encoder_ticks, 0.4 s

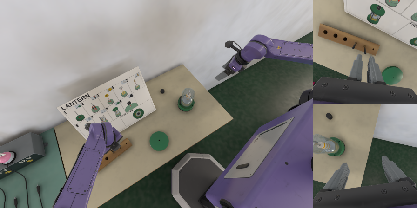R joints 119 103 57 136 49 86 0, 403 -349 214, 33 7 -94, 21 -98 0, 82. L joints 111 60 51 107 69 75 31, 500 297 152, 10 1 -99, 12 -99 0, 17. Torso joints 826. Base. Camera 249 238 814, 37 -30 -88, -67 -74 -3
3401,3215,2692,3601,2603,3031,2042,82,3315,2727,2627,3267,2829,2902,2396,17,826,0,0,2048

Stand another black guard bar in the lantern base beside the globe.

3401,3216,2692,3600,2604,3030,2042,82,3265,2709,2622,3247,2819,2847,2427,17,826,0,0,2048
